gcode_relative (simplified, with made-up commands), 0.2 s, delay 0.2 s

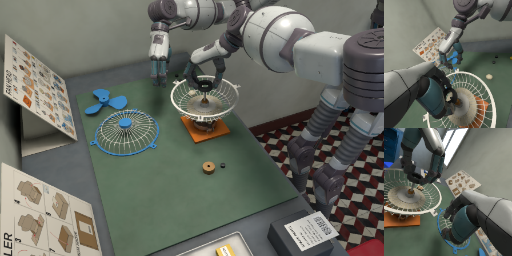R 657 -271 158, 10 18 -98, 55 81 20, 28, tips 21 34 153, 33 82 154, 9 83 154. L 552 -124 206, 0 0 -100, -85 53 0, 41, tips 21 -27 153, 34 -89 154, 9 -89 154. Base. Camera 943 701 844, -28 -68 -68, -92 40 -2

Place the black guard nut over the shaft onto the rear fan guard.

T1 G91 G1 X0.0 Y0.0 Z0.0 A0.0 B0.0 C0.0 S28.3
T2 G91 G1 X0.1 Y-0.2 Z-15.9 A0.0 B0.0 C0.0 S26.7
